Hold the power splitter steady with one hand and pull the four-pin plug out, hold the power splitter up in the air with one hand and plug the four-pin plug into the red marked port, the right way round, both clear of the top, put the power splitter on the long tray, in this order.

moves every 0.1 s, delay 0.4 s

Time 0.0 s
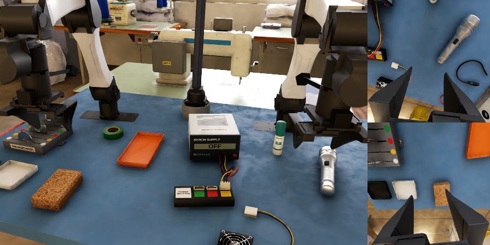C525 R422582416500600500599500484075 L569582393499600500599501485075

hold
R503498499499498499500 L498500499499502501500
R508495498498495498500 L495501499498505503491
R515491495496491497500 L492501498495509505500
R522489491494487495500 L488500497493512507494
R527488489492484494500 L485499497492515508500
R530489488492482493500 L484500498491517509496
R532492488492481493500 L484500498491518510500
R533497488492481493500 L484500498491518510496
R533501488491481493500 L484500497491518510500
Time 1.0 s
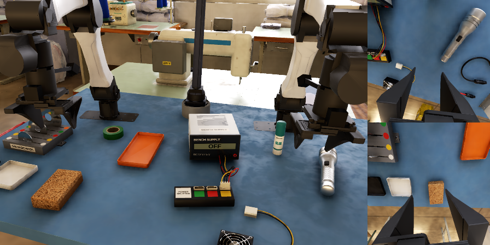C525 R427580414504600496600496494075 L567582392494600495597505476060

R533504488491481493500 L484500498491517510496
R533506488492481493500 L484501498491517510500
R532509488492481493500 L484501498491518510495
R532510488492482493500 L484502497491518510500
R531510487492481493500 L484503497491518510496
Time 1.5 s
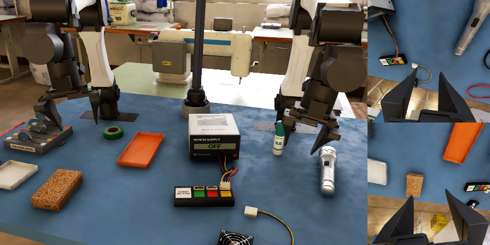C525 R443578408519597486595485527075 L559582391474596485583514447048

R531509486492481494500 L484505498491518510500
R533509486492481493500 L484505499491518510495
R532509486493482493500 L484505499491517510500
R531510486492481493500 L484506499491517510495
R531510486492481493500 L484508499491517510500
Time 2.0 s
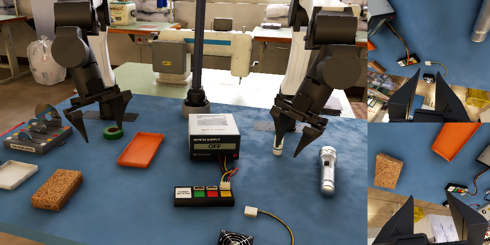C525 R456581404533593482583481553075 L553583390457589482565517426039

R532510486491481493500 L484510499491517510494
R532511487491482493500 L484512499491517510500
R532512488491481493500 L485514499491518510500
R531513488492481493500 L485514500491518510500
R532514488492481493500 L484513501492518509500
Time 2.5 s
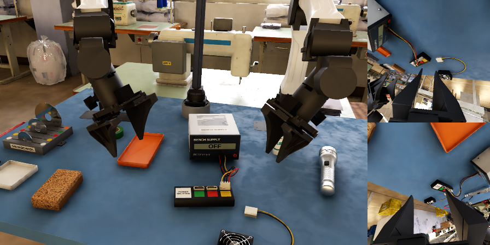C525 R471585397547587483561482577075 L545587390439578485540514409029

R532514487492481492500 L486511501493515508500
R532514487491481492500 L490509500494511506497
R531515488492482493500 L493506500496507504497
R530517489492482493500
R526515491493485494500
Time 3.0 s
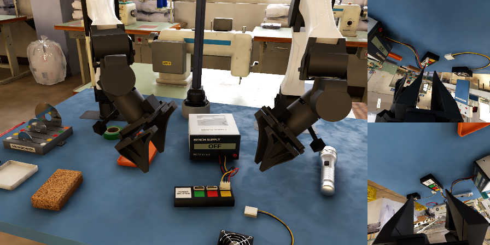C525 R485591392560579489533488593075 L538592390425566494512505401023

R521512494495488495500
R514508496497492497500
R508504498
hold
hold
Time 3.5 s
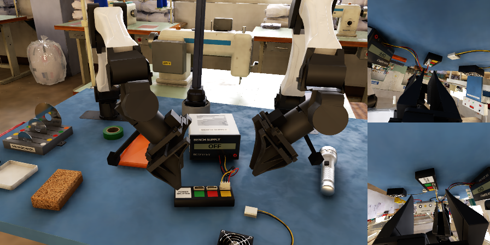C525 R498598387570571499505497600075 L536595390422562499501500400020

R502501501500500499497
R505505501502500499500
R508510502505501499494
R513517501506501498500
R515523501506501498500
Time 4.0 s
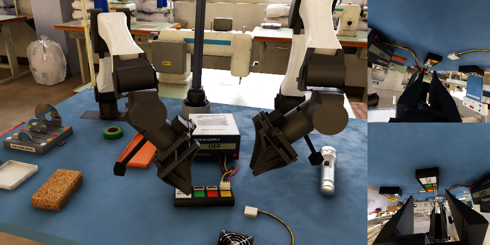C525 R501600386572570501499500600073 L536595390422562499501500400020

R512524501504501499500
R508522501 L498501499
R504514501 L493505499498502501500
R502508501500500500460 L487509498496503501500
R501504501500500500460 L481513498495504501500
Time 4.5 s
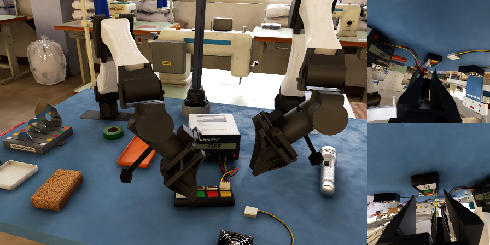C525 R505605387573568505500493600066 L536595390422562499501500400020

R500504499500500501460 L477514498494504501500
R500504500500500501490 L477512498495503501500
R500504500500500501490 L478509498497502501500
R500504500500500501490 L480506497
L483504497
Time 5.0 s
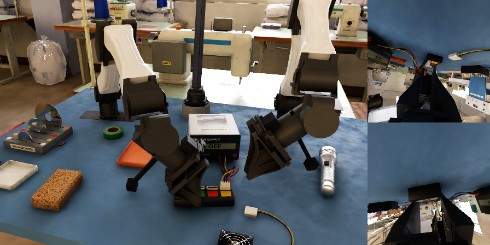C525 R507610387573568506500492600047 L532598390421561499498496400020

L489502497
hold
hold
hold
hold
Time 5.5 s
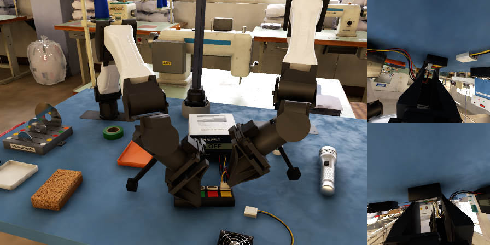C525 R507610387573568506500492600047 L522601389420560500495492400020

L497502497498500500497
L497504498497500500493
hold
L499502498
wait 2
L500500497499500499487
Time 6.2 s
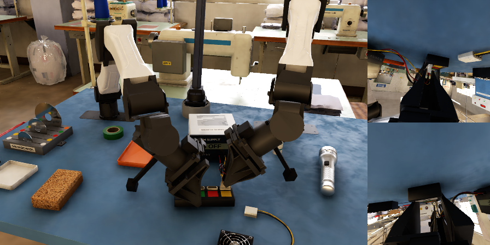C525 R507610387573568506500492600047 L520602389420560499494491401013

hold
hold
hold
hold
hold
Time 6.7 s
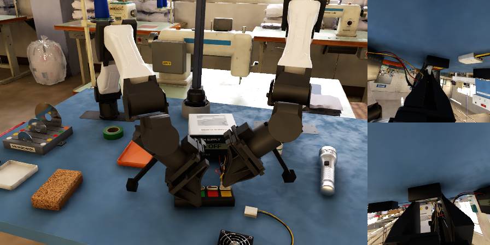C525 R507610387573568506500492600047 L520603389420560499494491401006

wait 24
R490513501501501507500 L495493495497501504500
R480521502502502513500 L490486492494503507500
R474526504502503517500 L484482490493503506500
R471530506503503520500 L482480489492504505500
R471530506 L484479490493505512500
L487478492493506519500
L484478492493505514500
L482479491492504505500
L484480492492505508500
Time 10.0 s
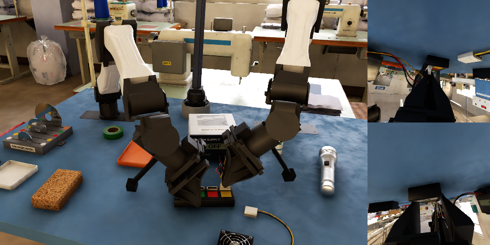C525 R506611387572569505501491600047 L520602389422562498494490401006

L487479492493506517500
L485478492492505513500
L482478492492504505500
L485479492492504508500
L487478493493505516500
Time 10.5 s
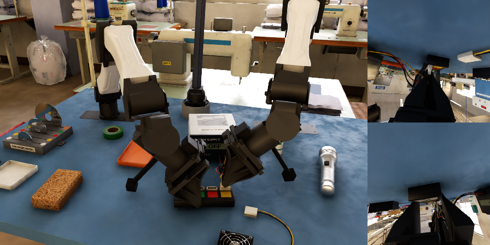C525 R506611387572569505501491600047 L520602389421561499494490401006

L485478492493505513500
L482478491493504505500
L484478491493504509500
L487477492493506517500
L483477493493506514500
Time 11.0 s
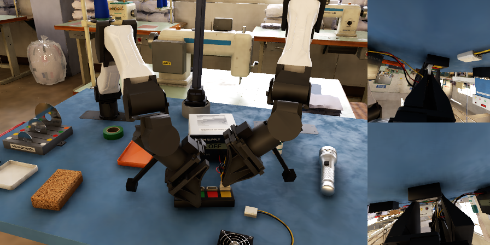C525 R506611387572569505501491600047 L520601389419559498494489401006

L481478492492504505500
L484478492493504509500
L488478493493505517500
L485478493493505513500
L482478492492504504500
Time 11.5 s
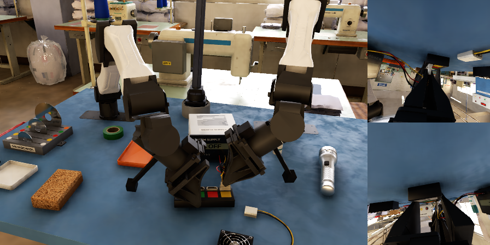C525 R506611387572569505501491600047 L520601389419558499494490401006

L483479492492504504500
L485479492493505511500
hold
L493488492494503508500
hold
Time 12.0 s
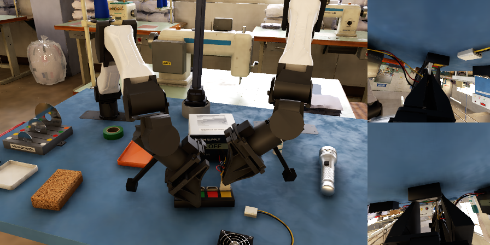C525 R506611387572570505501491600047 L520600389420560498494489401006

L496493490
hold
hold
R478518505502502514500 L496490494494500502500
R485508504501501510500 L496487498
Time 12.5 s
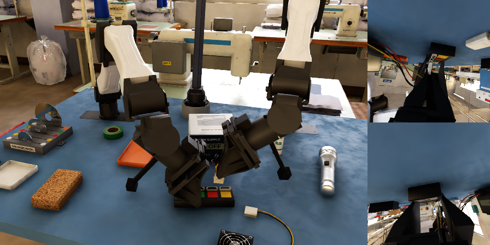C525 R506611387572570505501491600047 L517597389416554501491489401006

R493498504500500506500 L497486501495500501500
R498488504499500502500 L498486503496500501500
R503478506499501499500 L500483508497501500500
R507471507499502496500 L501480513498502499500
R506474509499503497500 L501481514499503498500
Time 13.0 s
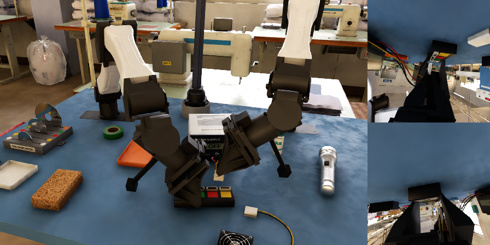C525 R507610387572569505501492600047 L517594391416554501491487401006

R504481510499503498500 L501485512499503498500
R502486510500504499500 L500488510499502498500
R503488511500505500500 L500489510499503498500
R506489517499506500500 L500490511499505497500
R508490524499508500500 L500492512500506496500
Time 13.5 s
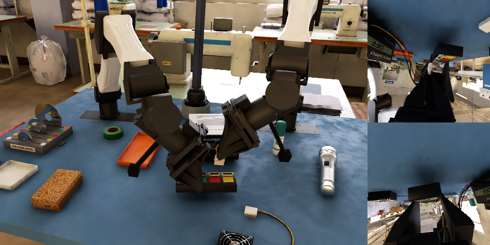C525 R508601390574567503503493600047 L517588396417555503488487402006

R507492527500509500500 L499495512500507496500
R505494524500509500500 L499498510500507497500
R503497516 L499499506
L500500503500502499500
R502498501
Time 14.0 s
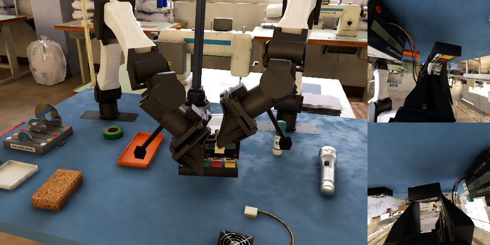C525 R510597398573568496513492599047 L517584402420559508481488403006

hold
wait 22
L499502503500500499500
L499504505
L499507504501499499500
L499509501
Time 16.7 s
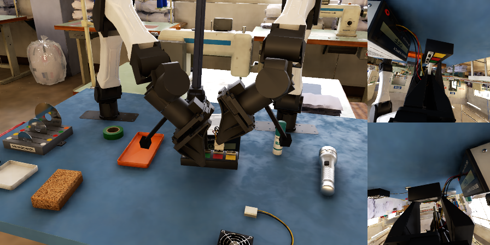C525 R511597404573568492519491598047 L517584404422561512476489404006

hold
L500504500
L501503500501500499500
hold
hold
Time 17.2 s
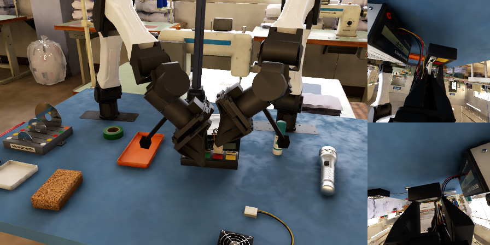C525 R511597404572569492519492598047 L517586405422562513476490403006

L501502501
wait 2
L503501501
L504501502
L505502503
L505502503500501500500
hold
L503502503501500499500
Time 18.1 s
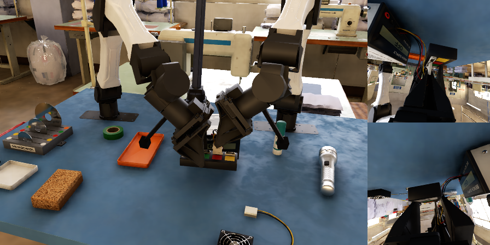C525 R510597404572569491519492598047 L517587405422561513476490403006

hold
hold
L503502501501499498500
L502502500
L502503500500498498500
L501503500
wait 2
R503495498499500498500
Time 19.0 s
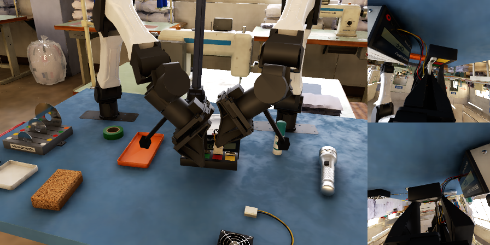C525 R510597404572569492519492598047 L517587405422561513475489404006

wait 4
R509488495497498494500 L507506501502498494500
R515480491495497489500 L512511502503497490500
R520473489493495486500 L518516503504496484500
R522469488492495485500 L521520505504496481500
R520472489 L518519504504497488500
R518476490493496488500 L515518503505497497500
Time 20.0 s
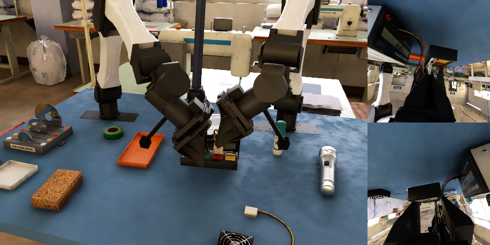C525 R511597404573568492519492598047 L517587406422562513476490403006

R516478491494496489500 L512516503505498504500
R515479490494497490500 L510514503505499506500
R518477489493496488500 L512515503503498495500
R521475487492496486500 L515516504502497483500
R523472487491495485500 L519518504501496475500
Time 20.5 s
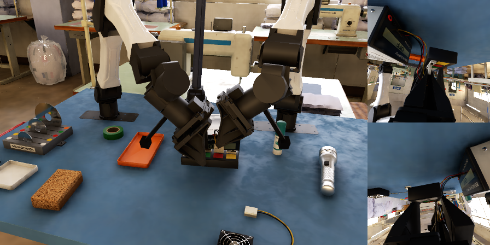C525 R511596404574567492518491598047 L518588405422561513477492403006

R523470487491495485500 L520519505500496473500
R521473487 L518518504502496482500
R519476488492496488500 L516517502503497494500
R517478489493496489500 L513515502505498503500
R516479489493497490500 L511513502505499505500
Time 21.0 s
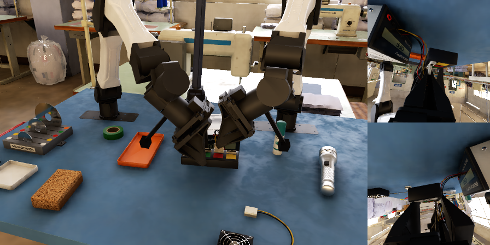C525 R511596404574567492518491598047 L518588406423562514476492403006

R518478489492496488500 L512514503504498496500
R520475488491496487500 L514516505502497484500
R522473487491495486500 L518518506501496475500
R522471487491495485500 L520518506500496473500
R520473487491495486500 L519517505502496483500
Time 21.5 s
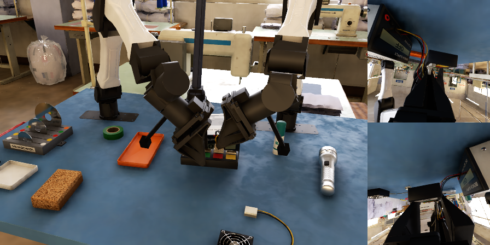C525 R511596404573567493519490598047 L518588405417554515477492403006

R518476488492496488500 L515516503504497495500
R516478488493497490500 L511515503505498504500
R516479488493497490500 L510513503505499506500
R518477488492497489500 L511515504504498496500
R520475487491496487500 L514517506502497484500
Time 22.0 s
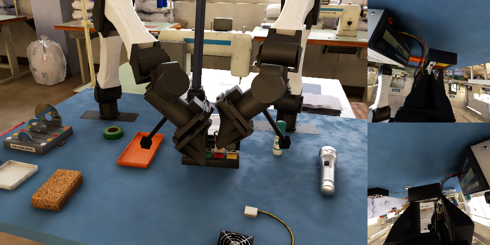C525 R511596404574566493518491598047 L518589405424564513477492403006

R521473486491496486500 L516518505501496478500
R522472487491495486500 L518519505502496477500
R522472487 L518519505503496483500
R522472486 L517519504504497490500
R522472486490496485500
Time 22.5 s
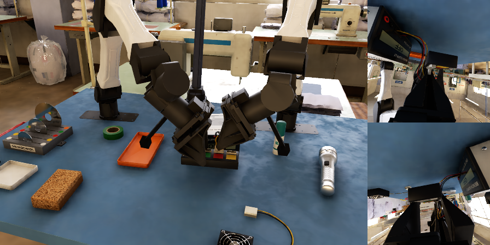C525 R511596404574567493518490598047 L518589406420558514477491403006

R522471486490496485500
hold
L516517506504497490500
hold
hold
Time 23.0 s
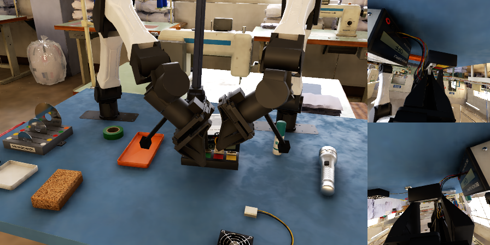C525 R511596404574567493518490598047 L518590405422561513477491403006

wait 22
R514481489493498489500 L508509504501499492500
R506492492495500493500 L501502503499500495500
R500500496497501497500 L497496501498500499500
R496505499500502501500 L494492499498501502500
R495505500500502503500 L494492499498501504500
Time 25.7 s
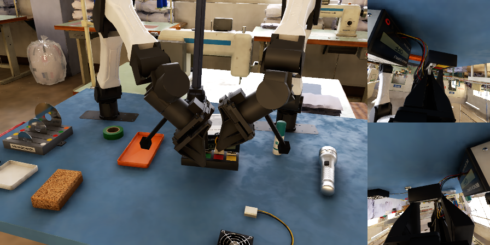C525 R511596404574567493518490598047 L518590405422561513477491403006

hold
R496504500501502502500
L495493500
hold
hold
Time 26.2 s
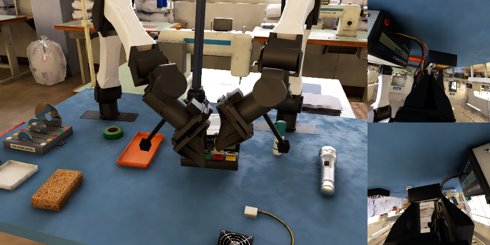C525 R511597404574566492519491598047 L517589405422561512476489403006

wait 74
R500497498499501500500 L498497502501500501500
R503491497498501497500 L500500503502500499514
R503491496498501497500 L500501503
hold
R503493496
L502500502
L508498500
R502495496 L517496498
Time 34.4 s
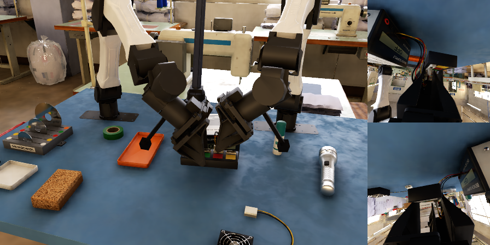C525 R511596404575565491519491598047 L517589405422562512476489404020

R499496497498503498500 L528498503505500498500
R496498498499507499500 L537502510510499495497
R490500499499511500500 L538506517515499493500
R485501496499516502500 L537510526519498490496
R482500495498519502500 L530511533520498490500
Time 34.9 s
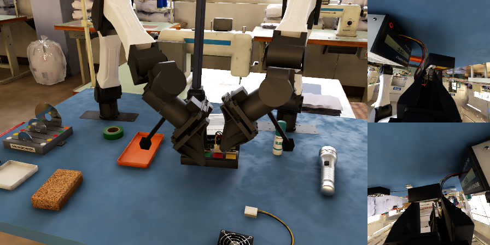C525 R511596403575565490520492598047 L523588405423563513477491403020

R482500499499520501500 L522510537518498490495
R483501502499520501500 L515510543516499491500
R484502504500520501500 L509509545514499492500
R483503504500520501500 L505508539511499494500
R483502504500520501500 L502507528508499495500
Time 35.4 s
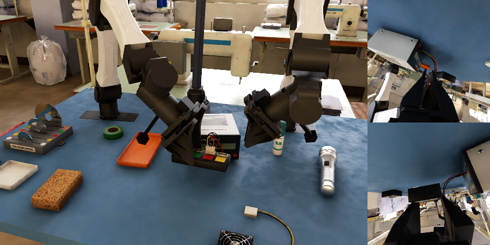C525 R505597404570567476540491591047 L537591414430567526479516403006

R483501503499519501500 L501504516
R484500502499518501500 L501502507501500498503
R487499501499515501500 L501501501500500499503
R491498500498511500500
R496497499
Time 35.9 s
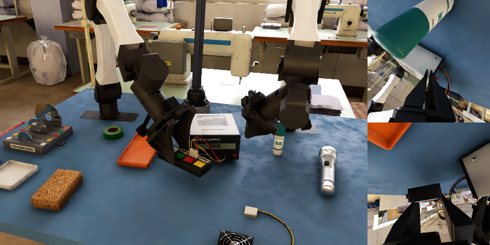C525 R496600407557570457567491574047 L540595431436567538483536408006

R499496497498503499500
hold
L500501500500500500503
L500501500500500500503
L500501500500500500497
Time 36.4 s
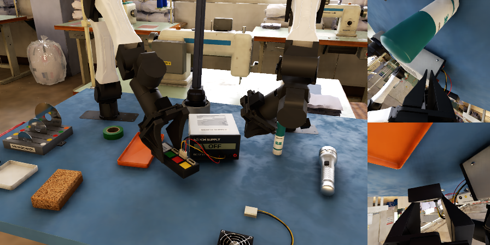C525 R491601409547571449578492562047 L540595432437568538483536408008

hold
hold
hold
L492502499
R501496496498502499500 L485504497
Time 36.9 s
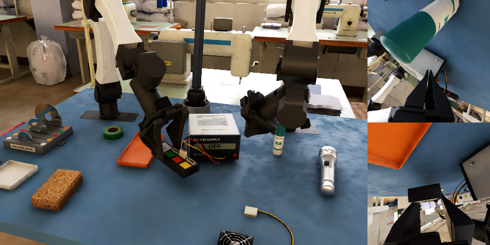C525 R491601409547571449579492561047 L540595432437568538483536408004

R498496498498505500500 L480503496
R493497500497508500500 L477501494
R485499504497513500500 L474500494
R479500508497518500500 L470499492
R476500510497521500500 L467498491499500507500
R474501511497522501500 L466497490
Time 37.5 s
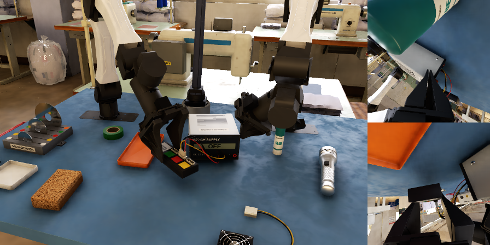C525 R491601410546572447580492559047 L536596431439569538485537408004

R476501514498522501500 L466496491
R477501517499522501500 L467495493
R480500520499521501500 L473494497
R482500522499520501500 L479493500
R486500526500520501500
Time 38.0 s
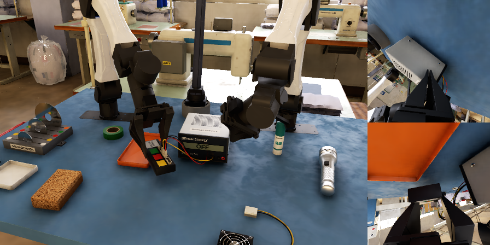C525 R480603416527572436594495534047 L528598429442572538486538408004

R489501529500520501500
R492501531500520501500
R495500530499519501500
R496499525499516501500
R496499517498513501500
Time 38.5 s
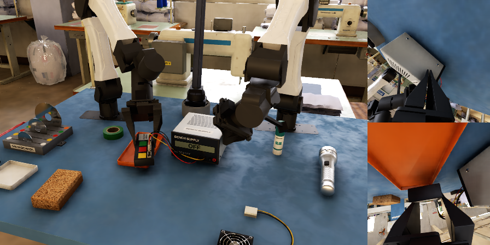C525 R472603427505572431600497503047 L524598427442573537486535407004

R496498508
R496498503498505502500
R496497499499503502500
hold
hold
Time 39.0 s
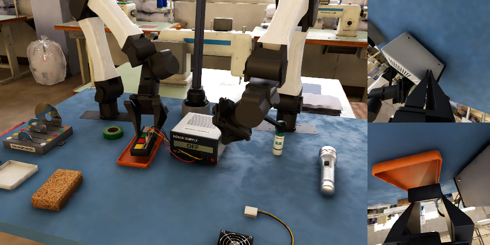C525 R472604439489572432598496481047 L524598427441572537485535408004

R496499499
R495500499 L489494501503500506505
R493505499498502504500 L495494494502500504500
R490510498498502506500 L502492487501500502515
R490514499498502507500 L510484477500500500500
R491514499 L514475470500500499508
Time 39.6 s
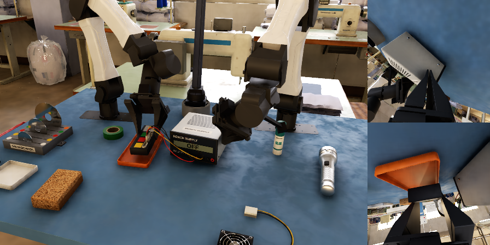C525 R472604439488572432598496479047 L524598427441572537485535408004

R494514500500501504500 L516470467
R497513501 L515470470500500500503
L512476476
R497506503 L508483483
L505492491
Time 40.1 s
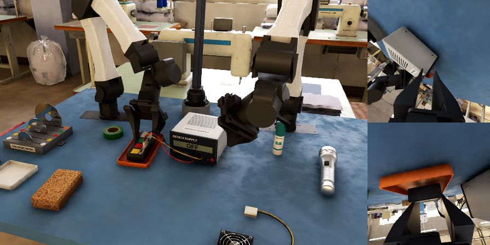C525 R469609439483571432598502478047 L527591417441572537485535408027

hold
hold
hold
R498501502501500501510
R500496500500500500508
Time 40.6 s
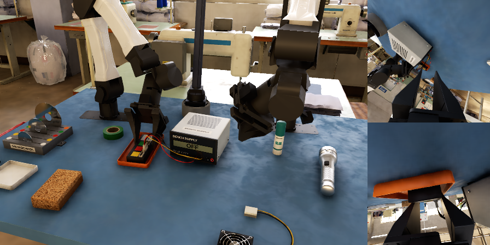C525 R470611438482570430597502478047 L531583409440571537485535408030

R501489502
R501481506
R498471509500500500504
R495463510500501500511
R491457511
R488456512499501500504
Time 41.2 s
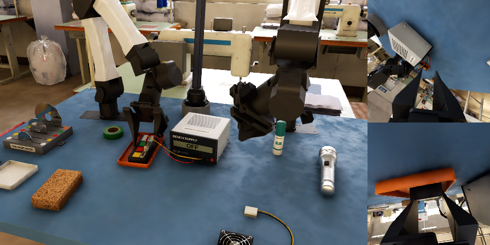C525 R470609438483570430597502478055 L531582409440571537485535408030

R489462510
R492473507500500501500
R495485504
hold
hold
